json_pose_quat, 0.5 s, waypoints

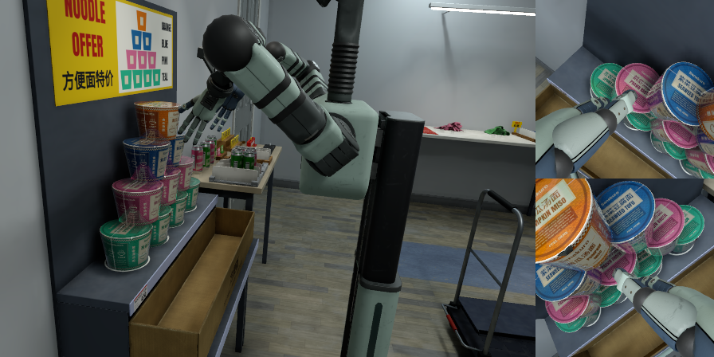R 410 -150 617, 23 88 -41, 43 -47 -77, 36, tips 58 74 73, 28 118 84, 5 127 88, -19 120 84. L 408 -2 623, 25 -87 -42, -44 -49 76, 37, tips 58 -73 73, 28 -119 83, 5 -127 88, -19 -120 84. Base. Camera 103 1017 773, 11 -95 -29, -99 -14 7
{"right": {"position": [0.410, -0.150, 0.617], "rotation": [0.497, -0.830, -0.129, -0.217], "gripper": 0.036, "thumb": [0.058, 0.074, 0.073], "index": [0.028, 0.118, 0.084], "middle": [0.005, 0.127, 0.088], "ring": [-0.019, 0.120, 0.084]}, "left": {"position": [0.408, -0.002, 0.623], "rotation": [0.490, 0.831, -0.128, 0.228], "gripper": 0.037, "thumb": [0.058, -0.073, 0.073], "index": [0.028, -0.119, 0.083], "middle": [0.005, -0.127, 0.088], "ring": [-0.019, -0.120, 0.084]}, "base": [0.000, 0.000, 0.000]}

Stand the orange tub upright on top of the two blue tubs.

{"done": true}
